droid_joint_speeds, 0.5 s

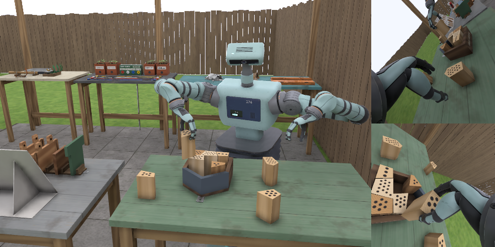R joints 109 49 -76 68 138 -75 -4, 628 -68 1045, 0 -1 -100, 41 91 -1, 54, tips 13 6 105, 17 72 105, 3 72 105. L joints -12 81 45 132 118 -68 18, 401 320 1016, 21 -15 -97, -78 56 -26, 63, tips 12 -2 105, 18 -77 105, 3 -77 105. Torso joints 178. Base. Camera 1733 525 1491, -84 -46 -30, -47 88 -2

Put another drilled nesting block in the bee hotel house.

[-0.08, -0.64, 0.60, -1.03, 0.41, -1.16, -0.83, 0.52, 0.000, 0.000, 0.000, 0.000, 0.000, 0.000, 0.000, 0.000, 0.000, 0.00, 0.00, 0.02, 0.01, 0.01, -0.01, 0.01, 0.22, 0.000, 0.000, 0.000, 0.000, 0.000, 0.000, 0.000, 0.000, 0.000, -0.002, 0.000, 0.000, 0.000]
